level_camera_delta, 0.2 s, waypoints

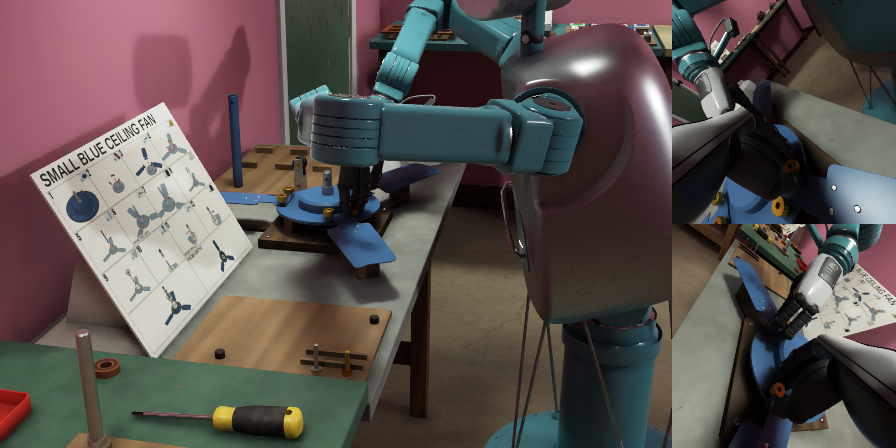R 49 540 1610, 0 100 1, -70 1 -72, 19, tips 14 29 124, 24 64 125, 6 62 125. L 20 540 1494, 0 100 0, -44 -1 -90, 19, tips 15 -29 124, 23 -63 125, 6 -64 125. Base. Camera 616, -1 36 93, 100 2 0

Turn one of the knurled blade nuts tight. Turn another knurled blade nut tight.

R498500499500468500501t501500500i500500500m501503501 L500501499500468500501t500500501i500500500m500501500 B500500500
